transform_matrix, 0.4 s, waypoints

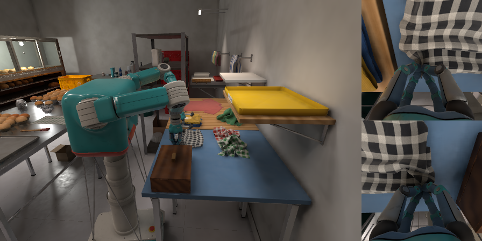R 356 36 35, -1 -1 -100, -82 -57 1, 0, tips 0 -6 122, 10 0 123, 0 7 122, -4 0 121. L 390 238 34, -1 0 -100, 59 -80 -1, 3, tips 0 8 122, 8 0 123, 0 -8 123, -9 0 123. Base. Camera 327 -928 567, 6 92 -38, 100 -7 -2
right matrix: 0.572 -0.820 -0.005 0.356 -0.820 -0.572 -0.005 0.036 0.001 0.007 -1.000 0.035; gripper: 0.000; thumb: 0.000 -0.006 0.122; index: 0.010 0.000 0.123; middle: 0.000 0.007 0.122; ring: -0.004 0.000 0.121
left matrix: 0.804 0.594 -0.007 0.390 0.594 -0.804 0.002 0.238 -0.005 -0.006 -1.000 0.034; gripper: 0.003; thumb: 0.000 0.008 0.122; index: 0.008 0.000 0.123; middle: 0.000 -0.008 0.123; ring: -0.009 0.000 0.123
base: 0.000 0.000 0.000

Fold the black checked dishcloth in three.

right matrix: 0.572 -0.820 -0.005 0.374 -0.820 -0.572 -0.006 0.034 0.002 0.008 -1.000 0.072; thumb: 0.000 0.022 0.098; index: -0.031 0.000 0.083; middle: 0.000 -0.030 0.084; ring: 0.030 0.000 0.086
left matrix: 0.819 0.573 -0.015 0.408 0.573 -0.820 -0.002 0.236 -0.014 -0.007 -1.000 0.071; gripper: 0.000; thumb: 0.000 -0.021 0.098; index: -0.030 0.000 0.085; middle: 0.000 0.031 0.082; ring: 0.029 0.000 0.085
